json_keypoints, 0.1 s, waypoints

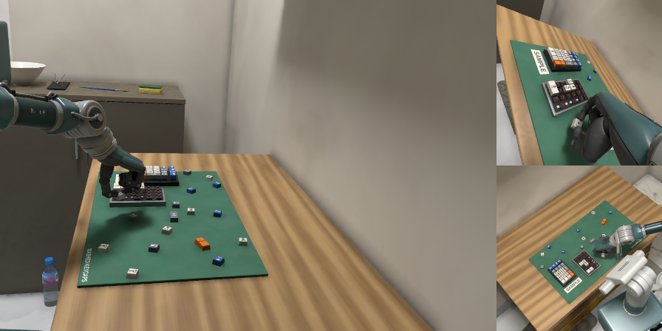R 432 -116 48, -1 -1 -100, 68 74 -1, 5, tips 18 32 107, 18 60 108, 7 45 64, -10 43 57, -22 41 52. Base. Camera 634 -1065 463, 8 95 -32, 99 -5 9
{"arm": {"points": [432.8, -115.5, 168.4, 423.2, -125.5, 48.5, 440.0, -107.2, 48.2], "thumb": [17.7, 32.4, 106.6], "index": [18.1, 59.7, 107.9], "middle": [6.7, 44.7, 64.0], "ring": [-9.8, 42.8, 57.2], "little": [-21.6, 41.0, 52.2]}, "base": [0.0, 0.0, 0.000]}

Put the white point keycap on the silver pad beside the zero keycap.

{"arm": {"points": [413.2, -62.8, 168.9, 403.0, -65.5, 49.0, 422.0, -59.3, 48.9], "thumb": [17.8, 35.6, 104.9], "index": [19.1, 56.1, 106.0], "middle": [6.8, 44.3, 64.2], "ring": [-9.9, 43.0, 57.0], "little": [-21.3, 41.0, 52.2]}, "base": [-0.3, -0.6, 0.000]}
